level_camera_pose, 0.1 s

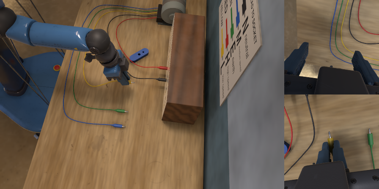R -14 902 549, 37 93 -4, -12 0 -99, 11. L -69 835 984, 0 100 0, -11 0 -99, 94. Camera 966, 5 88 48, 100 -5 0
R496725387537593496488500401011 L483709496500600500489500401094

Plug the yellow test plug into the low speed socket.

R501722398537593496488501401000
